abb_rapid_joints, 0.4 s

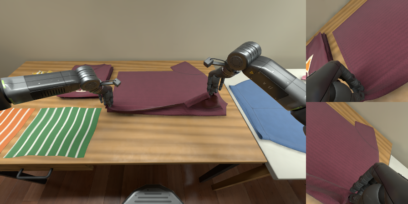R joints 70 50 -57 95 -119 87 -142, 553 -279 947, -23 0 -97, 97 -1 -23, 0, tips 16 37 125, 22 50 126, 3 47 125, -12 47 122, -28 49 110. L joints 95 47 -107 97 68 -60 58, 541 226 866, -23 0 -97, -97 0 23, 0, tips 15 -38 125, 22 -51 126, 7 -50 125, -12 -47 122, -28 -49 110. Torso joints 285. Base. Head 0 46. Camera 122 0 1373, 65 0 -76, 0 -100 0
T_ROB_R: MoveAbsJ [70.5,49.9,-57.4,95.1,-118.6,86.7,-142.2], vmax, fine, tool0;
T_ROB_R: g_MoveTo 0.0;
T_ROB_R: Set_thumb [15.6,36.8,124.8];
T_ROB_R: Set_index [21.9,50.1,125.6];
T_ROB_R: Set_middle [2.6,47.4,125.0];
T_ROB_R: Set_ring [-12.4,47.1,121.9];
T_ROB_R: Set_little [-28.0,49.4,109.6];
T_ROB_L: MoveAbsJ [94.7,47.4,-106.7,97.2,68.1,-59.9,57.8], vmax, fine, tool0;
T_ROB_L: g_MoveTo 0.0;
T_ROB_L: Set_thumb [15.5,-37.6,124.8];
T_ROB_L: Set_index [21.6,-50.6,125.8];
T_ROB_L: Set_middle [7.0,-49.9,125.3];
T_ROB_L: Set_ring [-12.4,-47.0,121.9];
T_ROB_L: Set_little [-27.6,-49.0,109.6];
Set_torso [284.8];
Set_base [0.0,0.0,0.0];
Set_head [0.0,45.8];

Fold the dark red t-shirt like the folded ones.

T_ROB_R: MoveAbsJ [70.4,49.9,-57.4,95.0,-118.7,86.6,-142.2], vmax, fine, tool0;
T_ROB_R: Set_thumb [20.5,76.1,103.7];
T_ROB_R: Set_index [17.8,26.4,113.3];
T_ROB_R: Set_middle [4.6,38.7,119.8];
T_ROB_R: Set_ring [-12.4,47.2,122.0];
T_ROB_L: MoveAbsJ [94.7,47.4,-106.7,97.2,68.0,-59.9,57.8], vmax, fine, tool0;
T_ROB_L: Set_thumb [19.9,-76.7,104.1];
T_ROB_L: Set_index [18.4,-28.2,114.7];
T_ROB_L: Set_middle [5.1,-39.4,119.2];
T_ROB_L: Set_ring [-12.4,-46.9,121.9];
T_ROB_L: Set_little [-27.5,-49.0,109.6];
